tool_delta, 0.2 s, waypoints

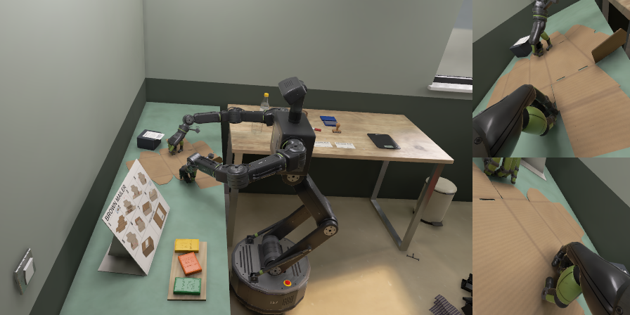R -265 1132 1932, -2 100 -1, -64 -2 -77, 12, tips 17 27 106, 17 66 107, 6 43 74, -10 40 66, -21 39 60. L -139 1116 1643, 13 99 9, 57 -1 -82, 0, tips 14 -44 121, 22 -53 125, 3 -47 124, -13 -50 121, -28 -89 109. Base. Camera 1130, 5 50 86, 100 -9 0

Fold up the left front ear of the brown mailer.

R500496513502500500503t500499501i499504504m500500500r500500500l499500500 L507501505500501498501t499501500i500501500m499497502r500499500l501499500 B500500500
